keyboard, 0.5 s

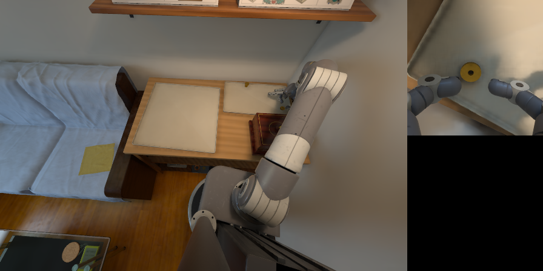R 565 754 622, 0 100 1, -47 -1 88, 33, tips 0 -30 158, 30 125 157, 0 27 160, -30 125 157. Base. Camera 787, 0 89 45, 100 0 0

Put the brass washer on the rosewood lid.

> f3 s2
